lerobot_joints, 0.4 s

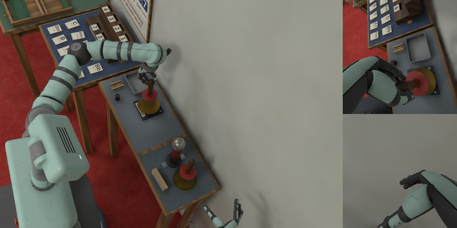R joints 42 87 -8 110 -84 39 -123, 543 -249 372, 20 93 -31, 98 -20 6, 81, tips 13 -10 103, 18 89 104, 3 90 105. L joints 87 75 -60 85 148 -142 -144, 542 360 206, 30 -34 -89, 58 -68 45, 26, tips 15 -20 105, 18 -57 105, 4 -59 105. Torso joints 204. Base. Camera 167 -432 1416, 28 44 -85, 92 -36 12
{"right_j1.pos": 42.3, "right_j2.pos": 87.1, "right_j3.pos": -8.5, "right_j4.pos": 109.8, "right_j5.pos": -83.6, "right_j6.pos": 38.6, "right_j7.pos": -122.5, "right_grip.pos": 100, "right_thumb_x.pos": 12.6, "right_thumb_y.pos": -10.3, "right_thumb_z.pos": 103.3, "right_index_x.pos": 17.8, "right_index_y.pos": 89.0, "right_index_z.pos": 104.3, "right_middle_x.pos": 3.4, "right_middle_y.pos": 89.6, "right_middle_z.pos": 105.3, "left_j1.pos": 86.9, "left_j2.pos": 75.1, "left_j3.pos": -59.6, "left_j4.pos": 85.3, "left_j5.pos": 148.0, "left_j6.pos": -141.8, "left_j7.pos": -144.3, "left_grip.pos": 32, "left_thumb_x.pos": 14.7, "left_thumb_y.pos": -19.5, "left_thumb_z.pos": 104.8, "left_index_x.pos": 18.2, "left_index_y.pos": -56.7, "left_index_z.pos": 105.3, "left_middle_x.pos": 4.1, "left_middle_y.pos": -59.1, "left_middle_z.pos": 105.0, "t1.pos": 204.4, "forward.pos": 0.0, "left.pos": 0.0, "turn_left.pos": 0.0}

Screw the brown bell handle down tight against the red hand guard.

{"right_j1.pos": 42.5, "right_j2.pos": 87.0, "right_j3.pos": -8.6, "right_j4.pos": 109.7, "right_j5.pos": -83.7, "right_j6.pos": 38.7, "right_j7.pos": -122.5, "right_grip.pos": 100, "right_thumb_x.pos": 12.6, "right_thumb_y.pos": -10.3, "right_thumb_z.pos": 103.3, "right_index_x.pos": 17.8, "right_index_y.pos": 89.0, "right_index_z.pos": 104.3, "right_middle_x.pos": 3.4, "right_middle_y.pos": 89.6, "right_middle_z.pos": 105.3, "left_j1.pos": 93.7, "left_j2.pos": 75.2, "left_j3.pos": -70.0, "left_j4.pos": 83.1, "left_j5.pos": 152.4, "left_j6.pos": -133.5, "left_j7.pos": -113.2, "left_grip.pos": 40, "left_thumb_x.pos": 15.6, "left_thumb_y.pos": -15.5, "left_thumb_z.pos": 104.9, "left_index_x.pos": 18.4, "left_index_y.pos": -61.4, "left_index_z.pos": 105.4, "left_middle_x.pos": 4.1, "left_middle_y.pos": -63.6, "left_middle_z.pos": 105.0, "t1.pos": 204.4, "forward.pos": 0.0, "left.pos": 0.0, "turn_left.pos": 0.0}
